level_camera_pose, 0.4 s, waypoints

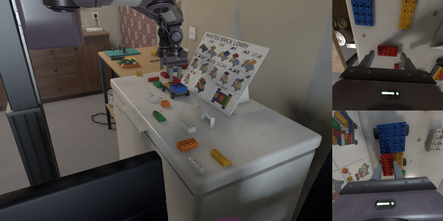R 46 411 1136, 0 100 0, -90 0 -44, 30. L -5 430 1347, -1 100 0, 44 0 -90, 75. Base. Camera 475, 0 46 89, 100 0 0
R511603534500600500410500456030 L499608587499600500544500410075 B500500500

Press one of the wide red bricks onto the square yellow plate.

R511603534500600500410500456019 L499608586
